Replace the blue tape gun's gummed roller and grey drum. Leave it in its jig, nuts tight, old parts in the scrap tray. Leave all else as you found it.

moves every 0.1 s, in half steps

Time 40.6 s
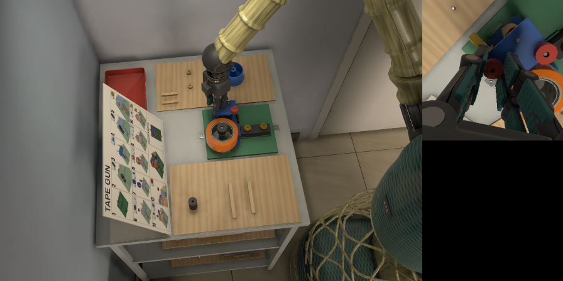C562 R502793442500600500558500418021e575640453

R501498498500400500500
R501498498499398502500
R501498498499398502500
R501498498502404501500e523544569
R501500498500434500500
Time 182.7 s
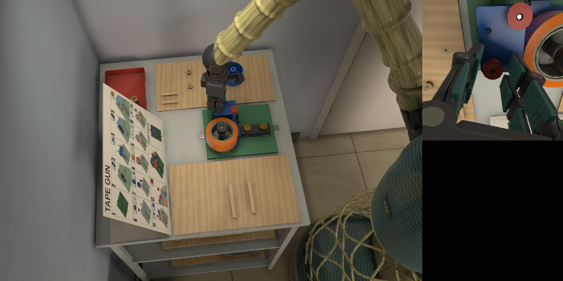C562 R502794442500600500487500401033e567635432

R500500500500394500500
R498498499500394500500
R501498498502394501500
R503500499502394501500e528528586
R501500498500394500500
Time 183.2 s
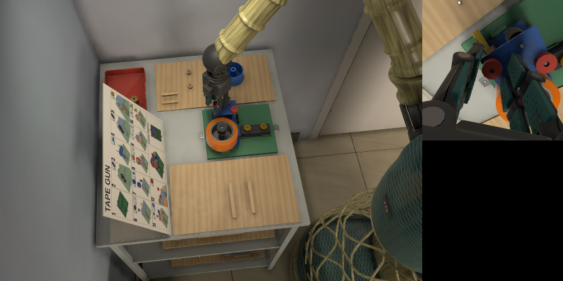C562 R502794442500600501577500437033e575640453

R500500500500392500500
R500500500500400500500
R501498498500430500500
R501498498500462500500
R501500498500484500500
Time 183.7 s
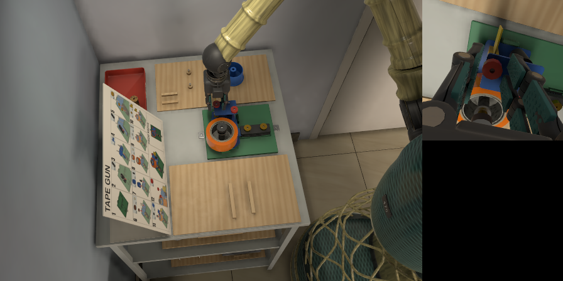C562 R502793442500600500600500507033e580648470

hold
hold
R501498498500502500479
R501498498
hold
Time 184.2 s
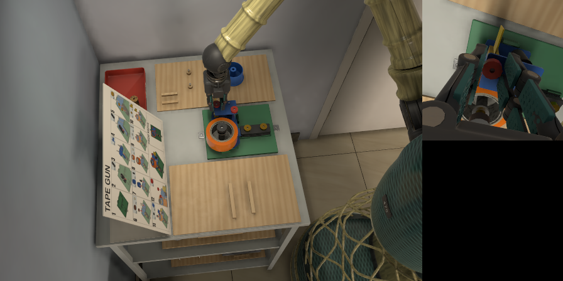C562 R502794442500600500600500509022e580649471

hold
R502500501500506500500
R502500501500544500500
R502500501500586500500
R501500498500606500500
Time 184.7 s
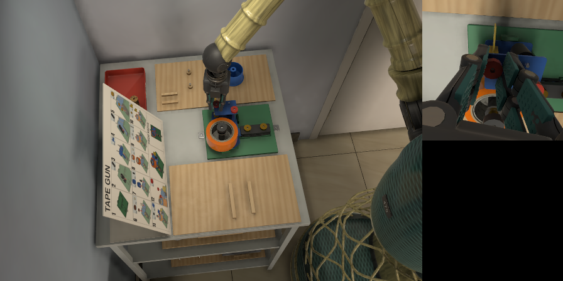C562 R502794442500600499597500476021e578645464

R502500501501608498500
R502500501501608498500
R502502501501610498500
R502502501501608498500
R502502501501610498500e471484423
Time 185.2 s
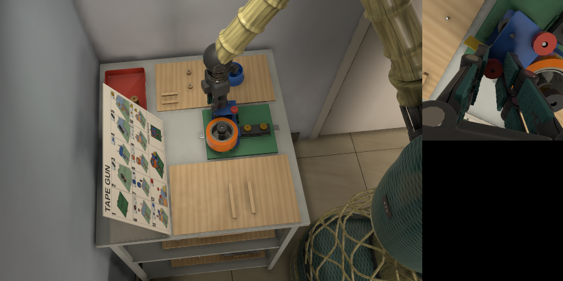C562 R502794442499600500530500405021e571636441

R502502501499608497500
R502502501499608497500
R502502501499608497500
R503502499501608498500
R502502501501608498500
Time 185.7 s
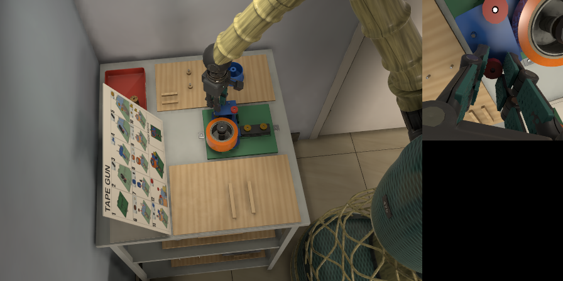C562 R502794442499600499442499419021e564634421

R502502501501608498500
R502502501501608498500
R502502501501608498500
R502502501501608498500
R503504499501610498500
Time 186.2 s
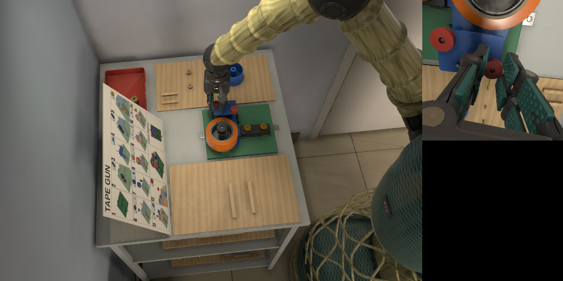C562 R502794442499600500402499518021e557637400

R503504499501608498500
R502504501499602497500
R502504501499572497500
R502504501501538498512
R502504501501516498500
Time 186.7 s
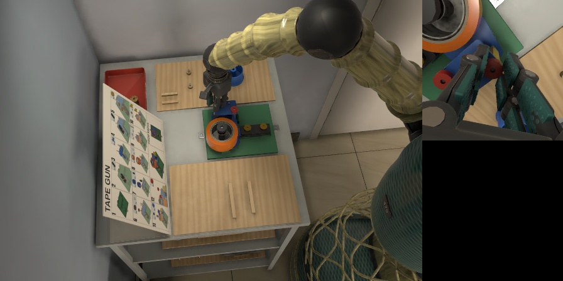C562 R502794442499600500441500580026e551643384

hold
hold
R501498498500494500500
R501498498500456500500
R500498500500414500500
